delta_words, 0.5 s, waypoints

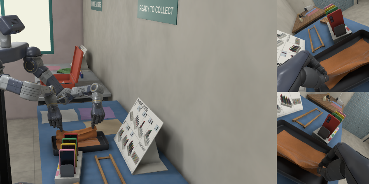R -424 727 1659, 18 98 0, 33 -6 -94, 0, tips 16 38 125, 17 51 126, 6 45 63, -10 43 56, -22 42 51. L -245 725 1720, -15 98 -11, -32 6 95, 0, tips 16 -38 125, 17 -51 126, 6 -45 63, -10 -43 56, -22 -42 51. Base. Camera 820, 1 28 96, 100 -4 0

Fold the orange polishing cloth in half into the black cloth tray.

R left 6 down 1 away 17 tipaway 3 tipleft 1 open 1t504536481i508464479m500500500r500499501l501499501 L left 6 away 18 tipaway 4 tipleft 1t504463481i508535479m500501501r499500500l501501501 B500500500
